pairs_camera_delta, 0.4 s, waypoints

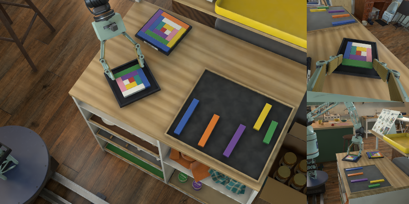R -118 -142 1738, 34 87 36, -90 41 -13, 127. Base. Camera 2293, -8 -45 -89

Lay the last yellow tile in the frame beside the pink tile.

position x=+0 y=-2 z=-5 grip=+12 | base forward=+0 left=+0 turn_left=+0.0
